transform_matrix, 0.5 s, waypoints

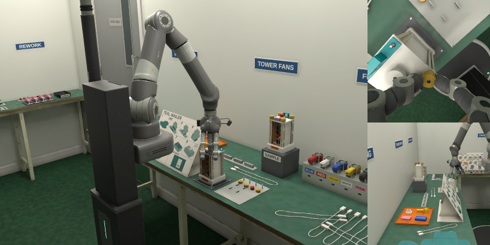R 426 -16 196, 0 0 -100, -73 -68 0, 15, tips 0 -20 176, 30 117 163, 0 18 177, -30 117 163. Base. Camera -709 -1259 881, 59 75 -31, 78 -63 -4
matrix: 0.682 -0.732 -0.002 0.426 -0.731 -0.682 0.004 -0.016 -0.005 -0.001 -1.000 0.196; gripper: 0.015; thumb: 0.000 -0.020 0.176; index: 0.030 0.117 0.163; middle: 0.000 0.018 0.177; ring: -0.030 0.117 0.163
base: 0.000 0.000 0.000

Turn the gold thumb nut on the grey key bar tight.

matrix: 0.430 -0.903 0.004 0.426 -0.903 -0.430 -0.003 -0.016 0.004 -0.002 -1.000 0.197; gripper: 0.000; thumb: 0.000 -0.005 0.170; index: 0.030 0.102 0.174; middle: 0.000 -0.006 0.167; ring: -0.030 0.102 0.174
